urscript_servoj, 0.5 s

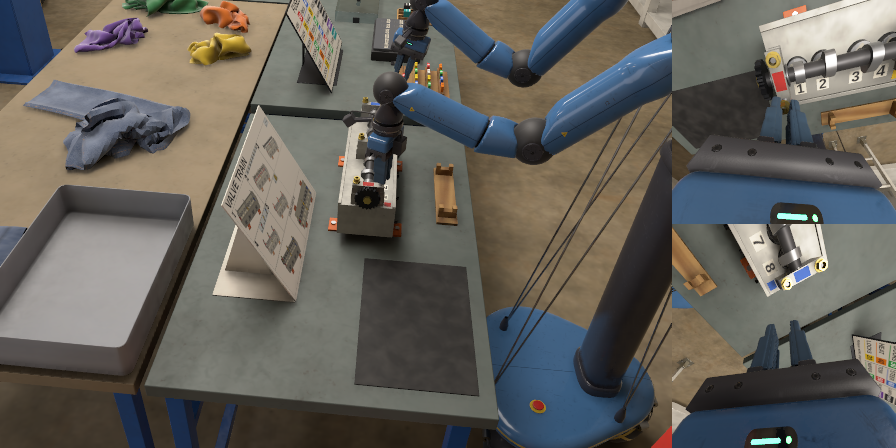R joints 15 25 97 0 -112 90, 575 -347 249, 17 -4 -99, 95 -25 17, 19. L joints -13 34 73 0 -107 169, 613 94 201, 0 0 -100, -41 -91 0, 12. Torso joints 805. Base. Camera 644 1344 1057, 4 -78 -63, -100 -9 4
servoj([0.2599, 0.4304, 1.6989, -0.0006, -1.9559, 1.5697]) # right
rq_move(202) # right
servoj([-0.2254, 0.5900, 1.2814, -0.0037, -1.8718, 2.9460]) # left
rq_move(221) # left
set_torso([0.805])
set_base([0.000, 0.000, 0.0000])

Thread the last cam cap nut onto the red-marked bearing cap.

servoj([-0.2272, 0.5932, 1.2595, -0.0036, -1.8534, 2.9478]) # left
rq_move(235) # left
set_base([0.000, 0.000, -0.0001])
